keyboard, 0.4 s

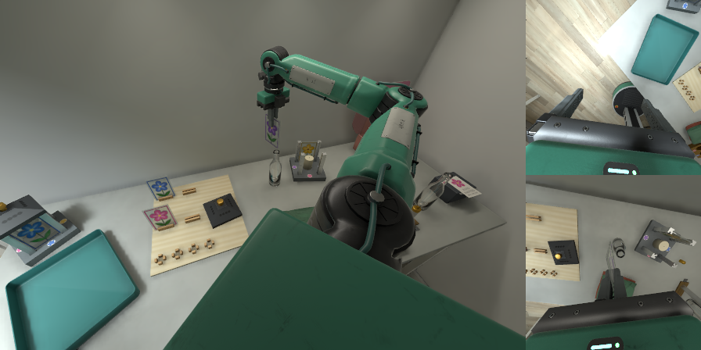R 38 376 665, 0 100 -1, 80 0 60, 3. L -659 257 -110, 0 100 0, 55 0 84, 110. Base. Head -57 44. Camera 719, 0 70 71, 100 0 0

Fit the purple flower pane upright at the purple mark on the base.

R> d79 r11 w51 i1 e15 x3
